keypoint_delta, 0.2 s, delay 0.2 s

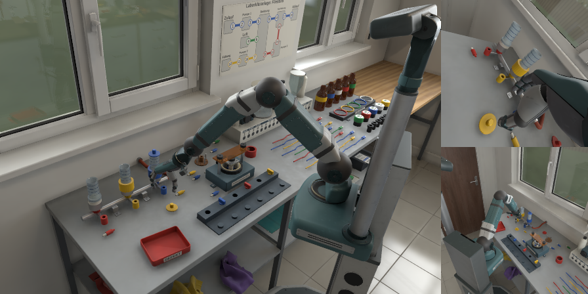R -177 914 1150, -2 100 -2, -96 -1 27, 67, tips 15 6 124, 22 88 126, 4 88 126. Base. Camera 1025, 3 53 85, 100 -5 0

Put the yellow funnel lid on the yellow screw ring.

R528547492508500506498501504t500500500i500500500m500500500 B500500500
